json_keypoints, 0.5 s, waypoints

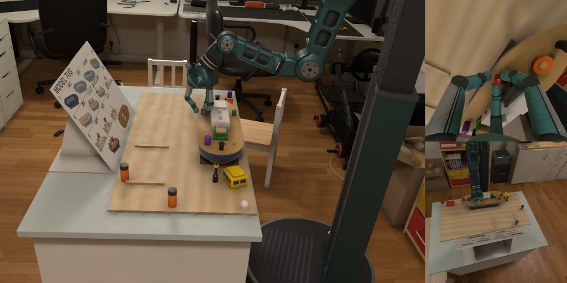R 459 84 101, -1 -1 -100, -94 -35 1, 18, tips 0 -18 153, 16 9 153, -13 8 154. Base. Camera 105 1292 716, 21 -84 -51, -96 -28 6
{"arm": {"points": [460.2, 84.5, 221.0, 476.6, 90.3, 100.7, 441.1, 77.1, 101.3], "thumb": [0.0, -17.9, 152.6], "index": [16.0, 9.2, 153.4], "middle": [-13.4, 7.7, 153.6]}, "base": [0.0, 0.0, 0.000]}

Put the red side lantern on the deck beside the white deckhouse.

{"arm": {"points": [459.6, 66.9, 267.3, 478.8, 73.9, 147.0, 437.7, 58.3, 147.6], "thumb": [0.0, -17.8, 152.6], "index": [17.0, 9.2, 152.4], "middle": [-19.3, 11.3, 152.2]}}
